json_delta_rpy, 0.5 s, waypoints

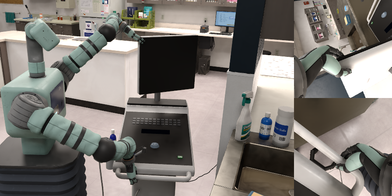R 409 68 892, 21 65 -73, -5 -74 -67, 19, tips 13 26 104, 18 57 105, 4 58 105. L 416 586 1484, 76 30 -57, -37 93 -1, 39, tips 12 -17 104, 18 -68 106, 3 -69 106. Camera 440 -1189 1760, 1 94 -34, 100 -1 2

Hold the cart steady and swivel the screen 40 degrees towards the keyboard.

{"right": {"position": {"x": -1.8, "y": -5.6, "z": 7.0}, "rotation": {"roll": -0.6, "pitch": -0.6, "yaw": 0.6}, "grip": 0.34, "thumb": {"thumb_x": -0.5, "thumb_y": -4.5, "thumb_z": -0.6}, "index": {"index_x": 0.0, "index_y": 4.3, "index_z": -0.7}, "middle": {"middle_x": 0.2, "middle_y": 4.2, "middle_z": -0.6}}, "left": {"position": {"x": -12.3, "y": -4.1, "z": 0.9}, "rotation": {"roll": 0.1, "pitch": 0.1, "yaw": -0.3}, "grip": 0.58, "thumb": {"thumb_x": 0.7, "thumb_y": 4.5, "thumb_z": 0.2}, "index": {"index_x": 0.7, "index_y": -3.4, "index_z": 0.1}, "middle": {"middle_x": -0.2, "middle_y": -3.1, "middle_z": 0.3}}}
